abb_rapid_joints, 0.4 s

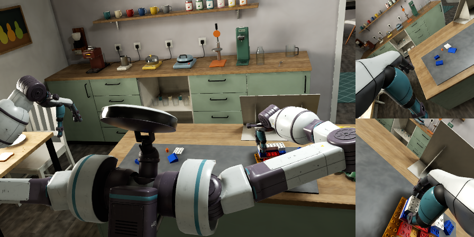R joints 144 67 -116 109 -104 50 -146, 757 -341 84, 0 -1 -100, 97 24 0, 49, tips 20 23 153, 33 92 154, 9 92 154. L joints 118 107 -33 131 110 -96 30, 361 459 395, 0 0 -100, -100 1 0, 119, tips 21 14 152, 30 -130 154, 6 -130 154. Torso joints 372. Base. Camera -707 -433 962, 85 31 -42, 28 -95 -13
T_ROB_R: MoveAbsJ [144.4,67.0,-116.5,109.1,-103.9,50.1,-145.7], vmax, fine, tool0;
T_ROB_R: g_MoveTo 48.6;
T_ROB_R: Set_thumb [20.1,23.3,152.5];
T_ROB_R: Set_index [33.3,92.3,154.1];
T_ROB_R: Set_middle [9.2,92.4,153.9];
T_ROB_L: MoveAbsJ [118.3,106.6,-32.8,130.7,110.2,-96.0,30.4], vmax, fine, tool0;
T_ROB_L: g_MoveTo 119.0;
T_ROB_L: Set_thumb [21.4,13.5,151.9];
T_ROB_L: Set_index [29.9,-129.6,153.6];
T_ROB_L: Set_middle [5.8,-130.1,154.5];
Set_torso [372.0];
Set_base [0.0,0.0,0.0];

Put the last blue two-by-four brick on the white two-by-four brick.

T_ROB_R: MoveAbsJ [144.6,67.0,-116.3,109.1,-103.5,50.5,-145.9], vmax, fine, tool0;
T_ROB_R: g_MoveTo 53.7;
T_ROB_R: Set_thumb [20.2,20.3,152.6];
T_ROB_R: Set_index [32.9,94.1,154.2];
T_ROB_R: Set_middle [9.2,94.1,154.0];
Set_base [0.0,0.1,0.0];
